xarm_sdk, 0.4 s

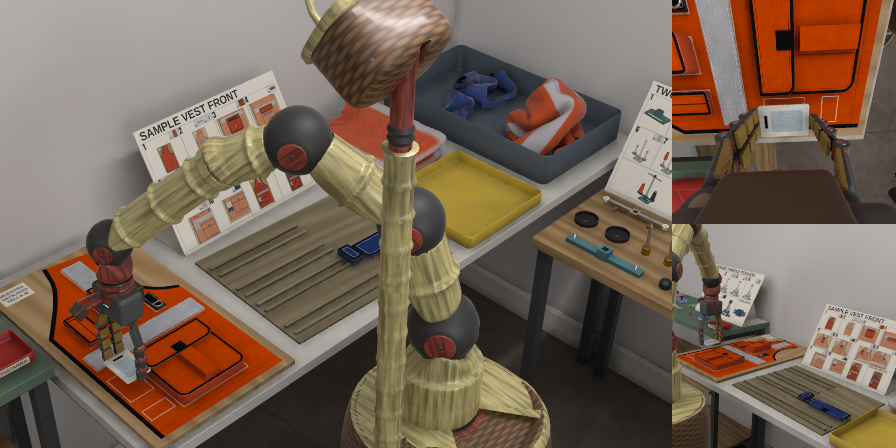R 494 369 75, 0 0 -100, -100 -4 0, 79. Base. Camera -856 1086 1450, 60 -55 -58, -68 -74 1
arm.set_servo_cartesian([493.8, 369.1, 75.2, 179.8, 0.3, -87.9])
arm.set_gripper_position(509)
base.move(0.0, 0.0, 0.0)

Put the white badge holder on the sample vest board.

arm.set_servo_cartesian([494.0, 369.0, 38.3, 180.1, -0.1, -88.4])
arm.set_gripper_position(446)
base.move(0.2, 0.1, 0.0)
